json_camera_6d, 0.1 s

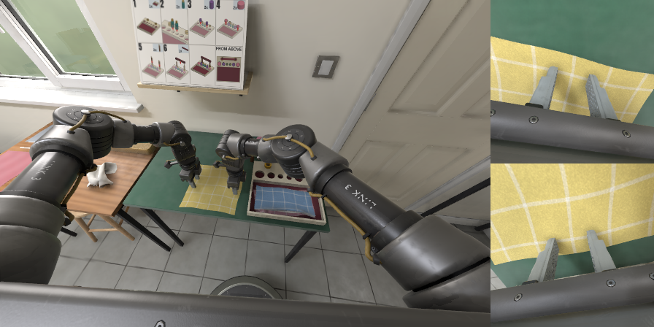R -42 114 768, 0 66 75, 15 -74 65, 40. L -242 87 791, 0 66 75, 15 -74 65, 40. Base. Head 3 49. Camera 1448, 0 -66 -75
{"right": {"position": [-0.042, 0.114, 0.768], "rotation": [-0.989, -0.112, 0.100, 0.150, -0.742, 0.653], "gripper": 0.040}, "left": {"position": [-0.242, 0.087, 0.791], "rotation": [-0.988, -0.114, 0.100, 0.151, -0.740, 0.655], "gripper": 0.040}, "base": [0.000, 0.000, 0.000], "head": [0.050, 0.849]}

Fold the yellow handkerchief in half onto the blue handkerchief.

{"right": {"position": [-0.042, 0.116, 0.771], "rotation": [-0.989, -0.112, 0.099, 0.150, -0.743, 0.652], "gripper": 0.040}, "left": {"position": [-0.242, 0.090, 0.794], "rotation": [-0.988, -0.114, 0.100, 0.152, -0.741, 0.654], "gripper": 0.040}, "base": [0.000, 0.000, 0.000], "head": [0.051, 0.848]}
